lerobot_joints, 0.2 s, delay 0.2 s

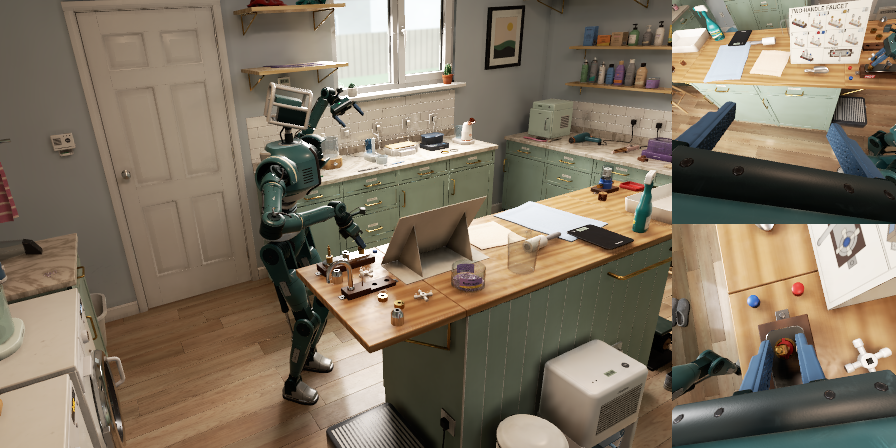R joints 47 67 -66 131 -122 59 19, 394 -184 965, 36 35 -87, 69 -72 0, 28. L joints 99 123 -38 113 138 -93 140, 205 431 1379, 73 -37 -57, -63 -69 -36, 110. Torso joints 479. Base. Camera 899 -1941 1811, -30 87 -38, 95 30 -6
{"right_j1.pos": 47.0, "right_j2.pos": 67.2, "right_j3.pos": -66.3, "right_j4.pos": 130.5, "right_j5.pos": -121.8, "right_j6.pos": 59.1, "right_j7.pos": 19.3, "right_grip.pos": 26, "left_j1.pos": 98.6, "left_j2.pos": 123.4, "left_j3.pos": -37.8, "left_j4.pos": 112.7, "left_j5.pos": 137.7, "left_j6.pos": -92.9, "left_j7.pos": 139.7, "left_grip.pos": 100, "t1.pos": 478.8, "forward.pos": 0.0, "left.pos": 0.0, "turn_left.pos": 0.0}

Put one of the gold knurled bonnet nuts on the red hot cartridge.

{"right_j1.pos": 47.5, "right_j2.pos": 67.5, "right_j3.pos": -65.8, "right_j4.pos": 131.0, "right_j5.pos": -120.9, "right_j6.pos": 59.6, "right_j7.pos": 19.2, "right_grip.pos": 29, "left_j1.pos": 98.6, "left_j2.pos": 123.4, "left_j3.pos": -37.8, "left_j4.pos": 112.7, "left_j5.pos": 137.7, "left_j6.pos": -92.9, "left_j7.pos": 139.7, "left_grip.pos": 100, "t1.pos": 479.0, "forward.pos": 0.0, "left.pos": 0.0, "turn_left.pos": 0.0}
